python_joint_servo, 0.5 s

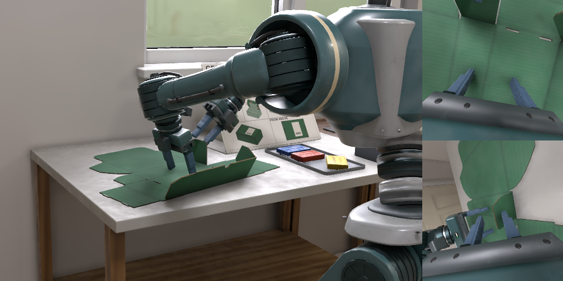R joints 64 27 -65 57 104 -62 17, 617 -97 77, 15 70 -70, 1 -71 -70, 39. L joints 71 11 -84 53 90 -67 -51, 573 10 17, 1 -34 -94, -100 -1 0, 79. Torso joints 328. Base. Camera -579 1004 465, 70 -67 -23, -69 -73 3
right.servo_j([1.116, 0.477, -1.142, 0.999, 1.818, -1.077, 0.298])
right.gripper.move(0.039)
left.servo_j([1.245, 0.189, -1.474, 0.928, 1.566, -1.171, -0.889])
left.gripper.move(0.079)
torso.move(0.328)
base.move(0.000, 0.000, 0.000)

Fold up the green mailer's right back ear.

right.servo_j([1.097, 0.400, -1.156, 0.963, 1.780, -1.026, 0.319])
right.gripper.move(0.035)
left.servo_j([1.227, 0.187, -1.486, 0.928, 1.552, -1.149, -0.887])
left.gripper.move(0.080)
